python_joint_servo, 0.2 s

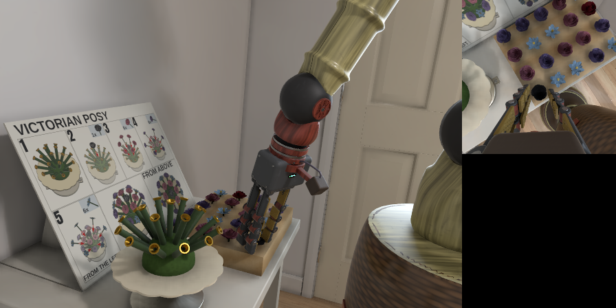R joints -8 -21 52 122 -35 21 83, 381 -6 70, 20 -18 -96, -68 -73 -1, 42. Torso joints 135. Base. Camera 368 641 390, 11 -96 -25, -99 -14 7
arm.servo_j([-0.140, -0.365, 0.899, 2.129, -0.602, 0.361, 1.442])
arm.gripper.move(0.042)
torso.move(0.135)
base.move(0.000, 0.000, 0.000)

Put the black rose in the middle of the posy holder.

arm.servo_j([-0.140, -0.365, 0.899, 2.131, -0.604, 0.359, 1.437])
arm.gripper.move(0.032)
